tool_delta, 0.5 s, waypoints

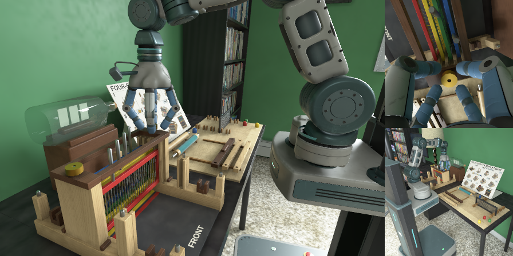R -102 185 555, 0 100 0, -10 0 99, 41, tips 0 -30 157, 30 0 157, 0 30 157, -30 0 158. Base. Camera 388, 1 33 94, 100 -2 0

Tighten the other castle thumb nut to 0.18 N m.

R500501500500500378501t500500500i500500500m500500500r499500500 B500500500
